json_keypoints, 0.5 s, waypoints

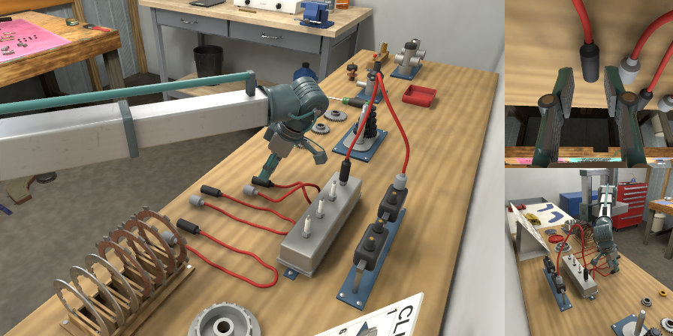R 706 -581 899, 2 36 -93, -100 4 0, 30. Base. Camera -3 -822 1438, 76 30 -58, 37 -93 0
{"arm": {"points": [704.0, -624.4, 1011.0, 731.2, -581.6, 899.4, 680.7, -579.7, 899.2]}, "base": [0.0, 0.0, 0.000]}

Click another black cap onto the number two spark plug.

{"arm": {"points": [704.6, -619.8, 979.0, 731.3, -571.0, 869.7, 680.8, -569.8, 869.5]}, "base": [-0.1, 0.0, 0.000]}
